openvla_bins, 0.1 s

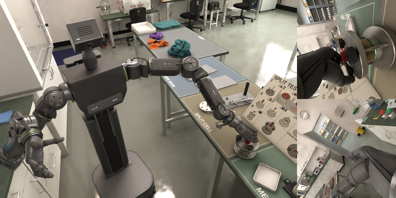R -274 164 558, 98 1 -22, -14 80 -59, 81, tips 13 -10 103, 18 89 104, 3 90 105, -11 90 102, -24 88 86. L 520 189 950, 86 33 40, -15 -59 80, 15, tips 12 -21 104, 12 -60 105, 6 -37 53, -8 -36 47, -18 -35 43. Base. Camera 852, -8 -79 -60

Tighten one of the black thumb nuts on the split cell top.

128 128 128 128 128 128 255 128 128 128 128 128 128 128 128 128 128 128 128 128 128 128 128 128 128 128 128 128 70 128 128 128 128 129 128 128 128 129 128 129 130 128 129 130 128 128 128
